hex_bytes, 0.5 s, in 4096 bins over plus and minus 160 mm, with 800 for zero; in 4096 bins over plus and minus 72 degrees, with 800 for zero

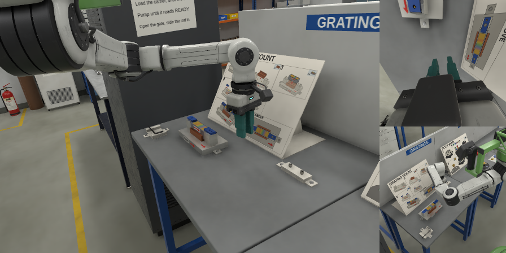R 123 354 700, 0 100 0, 78 0 63, 24. Base. Camera 447, -5 42 91, 99 11 0

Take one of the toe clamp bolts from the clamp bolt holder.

2859049288087FD6D6BFE800800800
